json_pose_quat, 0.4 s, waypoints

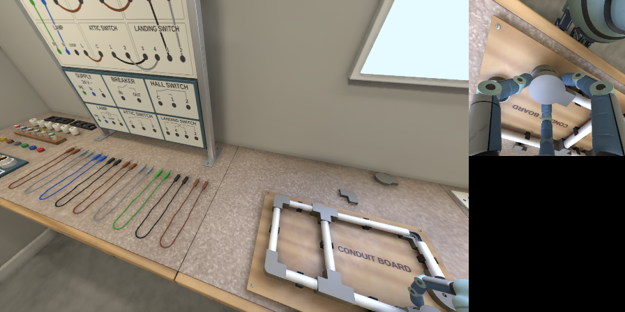R 163 -147 59, -1 0 -100, 14 99 0, 51, tips 0 -33 146, 29 16 146, -29 17 146. Base. Camera 87 224 483, 75 12 -65, 16 -99 0
{"arm": {"position": [0.163, -0.147, 0.059], "rotation": [0.005, -0.070, -0.998, 0.000], "gripper": 0.051, "thumb": [0.000, -0.033, 0.146], "index": [0.029, 0.016, 0.146], "middle": [-0.029, 0.017, 0.146]}, "base": [0.000, 0.000, 0.000]}

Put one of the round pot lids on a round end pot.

{"arm": {"position": [0.165, -0.151, 0.045], "rotation": [0.004, -0.089, -0.996, 0.003], "gripper": 0.036, "thumb": [0.000, -0.025, 0.144], "index": [0.018, 0.011, 0.142], "middle": [-0.018, 0.010, 0.143]}}
